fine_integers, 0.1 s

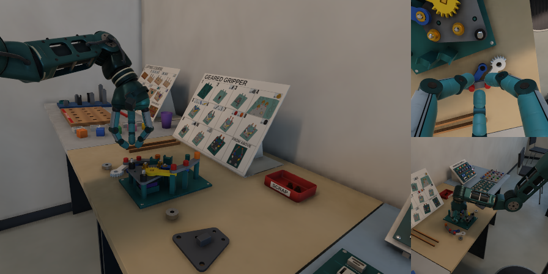R 505 161 95, 0 0 -100, -69 72 0, 19, tips 0 -18 152, 15 9 153, -16 9 152. Base. Camera 333 -452 318, 53 79 -31, 84 -53 7
50470,16073,9516,-11708,29142,3,1900,0,-1766,15234,1542,890,15253,-1553,897,15239,0,0,0

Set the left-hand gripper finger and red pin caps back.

50268,18123,9269,-9464,29936,-2,1883,0,-1791,15244,1538,873,15257,-1549,879,15252,4,0,6
